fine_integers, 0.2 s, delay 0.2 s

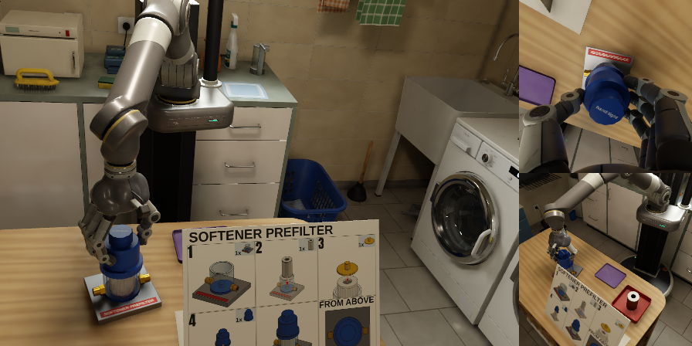R 672 -296 152, 1 0 -100, 24 -97 1, 70, tips 0 -46 175, 30 38 177, 0 48 178, -30 37 177. Camera 1481 -435 814, -76 42 -49, 42 90 13
67176,-29605,15236,31138,3736,101,7022,0,-4589,17549,3034,3751,17730,0,4762,17817,-3034,3700,17747

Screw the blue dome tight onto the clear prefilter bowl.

67338,-29531,14997,29891,-9652,34,5570,0,-2236,17043,3034,2950,17630,0,2486,17457,-3034,2816,17541
